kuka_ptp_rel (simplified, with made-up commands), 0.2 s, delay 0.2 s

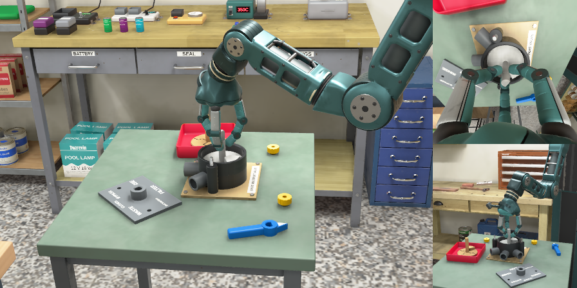R joints -1 16 100 -8 -77 -169, 528 -5 958, 0 0 -100, -98 19 0, 14, tips 0 -14 152, 15 8 152, -13 7 152. Torso joints 789. Base. Camera -54 965 1485, 47 -77 -43, -86 -50 -4

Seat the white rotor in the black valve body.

PTP_REL {A1 0.00, A2 0.02, A3 -0.05, A4 0.00, A5 0.02, A6 0.00}
GRIP(27.7)
SET_thumb({thumb_x 0.0, thumb_y -0.3, thumb_z 0.9})
SET_index({index_x -1.0, index_y -0.4, index_z 0.9})
